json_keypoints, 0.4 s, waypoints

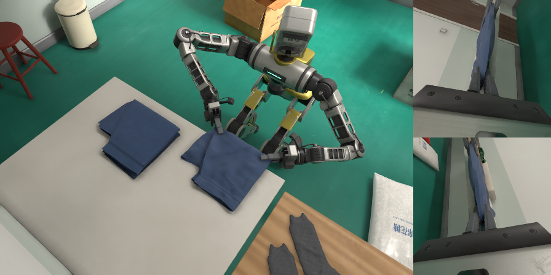R 509 -11 19, 62 78 -7, 10 0 99, 10. L 503 193 18, 66 -75 -6, -10 0 -100, 9. Base. Camera 1133 383 1052, -45 -34 -82, -62 79 2
{"right": {"points": [434.8, -104.9, 26.9, 507.4, -10.9, 3.9, 510.5, -10.8, 34.1]}, "left": {"points": [423.5, 282.7, 25.6, 501.6, 193.1, 3.7, 504.3, 193.1, 32.2]}, "base": [0.0, 0.0, 0.000]}

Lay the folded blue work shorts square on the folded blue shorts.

{"right": {"points": [452.6, -104.7, 82.2, 521.7, -10.7, 51.3, 527.9, -10.6, 75.9]}, "left": {"points": [440.9, 283.7, 81.2, 515.5, 194.1, 50.1, 521.6, 194.3, 74.2]}, "base": [0.1, 0.0, 0.000]}
